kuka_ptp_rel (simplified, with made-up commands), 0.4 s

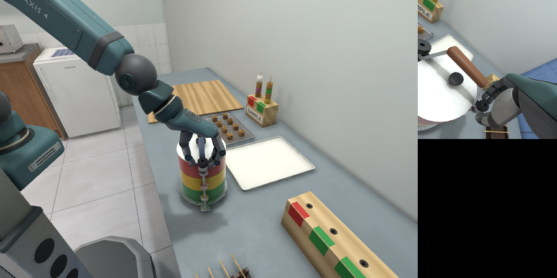R joints 91 20 112 10 -13, 53 -553 1038, -14 -3 -99, 16 -99 1, 30, tips 15 24 124, 23 69 125, 6 70 126. Torso joints 665. Base. Camera -328 -638 1382, 80 14 -58, 15 -99 -2

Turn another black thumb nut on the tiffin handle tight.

PTP_REL {A1 -0.98, A2 -0.74, A3 2.39, A4 -4.34, A5 -13.83}
GRIP(15.7)
SET_thumb({thumb_x 1.0, thumb_y 13.0, thumb_z -2.0})
SET_index({index_x 0.0, index_y -5.9, index_z -1.0})
SET_middle({middle_x 0.0, middle_y -7.2, middle_z -1.9})
